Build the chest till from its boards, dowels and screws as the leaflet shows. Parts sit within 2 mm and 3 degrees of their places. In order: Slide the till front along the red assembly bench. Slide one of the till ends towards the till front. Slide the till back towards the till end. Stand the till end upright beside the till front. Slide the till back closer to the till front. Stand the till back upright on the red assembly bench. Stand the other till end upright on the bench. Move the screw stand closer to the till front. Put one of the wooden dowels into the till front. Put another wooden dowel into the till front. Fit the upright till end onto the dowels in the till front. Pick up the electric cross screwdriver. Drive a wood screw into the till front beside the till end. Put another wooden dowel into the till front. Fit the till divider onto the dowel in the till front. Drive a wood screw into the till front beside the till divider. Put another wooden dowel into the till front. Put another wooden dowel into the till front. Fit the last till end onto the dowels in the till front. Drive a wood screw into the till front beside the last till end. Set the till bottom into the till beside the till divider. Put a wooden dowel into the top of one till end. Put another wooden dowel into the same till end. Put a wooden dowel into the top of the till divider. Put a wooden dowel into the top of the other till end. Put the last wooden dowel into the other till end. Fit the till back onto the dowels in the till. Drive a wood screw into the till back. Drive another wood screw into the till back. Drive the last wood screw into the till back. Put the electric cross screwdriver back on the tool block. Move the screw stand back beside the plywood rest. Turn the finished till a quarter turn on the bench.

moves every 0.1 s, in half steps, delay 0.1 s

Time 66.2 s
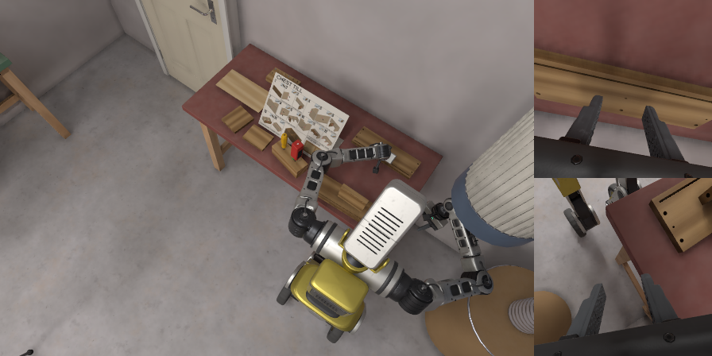C565 R657870372462592496445481581045e687832304 L639877463534585541424500565050e551821423

hold
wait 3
L498500501
hold
hold
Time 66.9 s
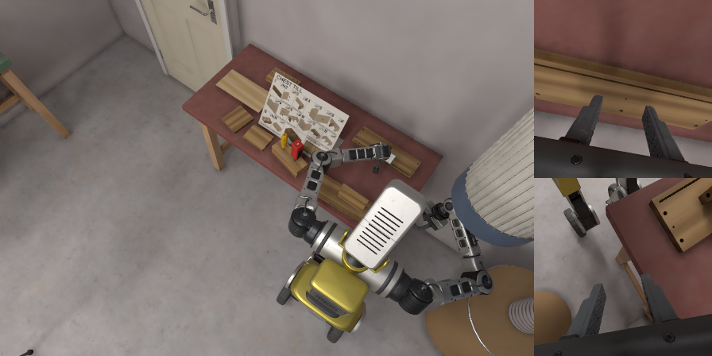C565 R657871372462592496445481581045e687832304 L639878463534585541423500564050e551821423

hold
L503508503
L507518508
L512530511
L517536514
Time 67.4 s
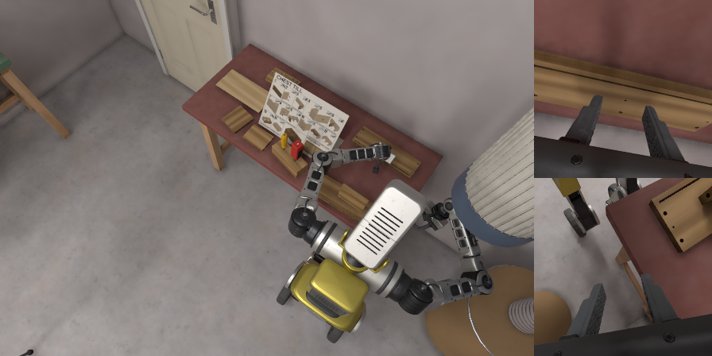C565 R657870372462592496445481581045e687832304 L640880465534585541423500564050e554823421

L515536514
L508534509
L505528506
L503524503
